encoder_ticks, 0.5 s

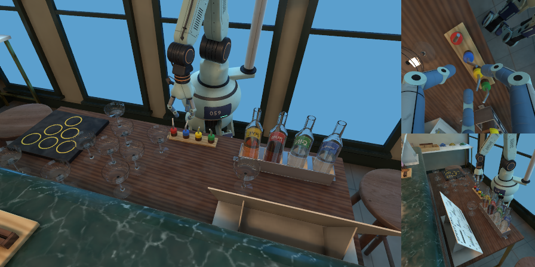R joints 39 4 137 9 33 -138, 231 -197 139, 0 -1 -100, -3 100 -1, 46, tips 0 -31 147, 27 16 147, -27 16 147. Torso joints 273. Base. Camera 1044 -299 714, -75 16 -64, 21 98 -1
2491,2093,3608,2148,2419,479,46,0,-31,147,27,16,147,-27,16,147,273,0,0,2048

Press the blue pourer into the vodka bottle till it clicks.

2476,2229,3633,2215,2258,421,40,0,-28,146,24,14,146,-24,14,146,273,0,0,2048
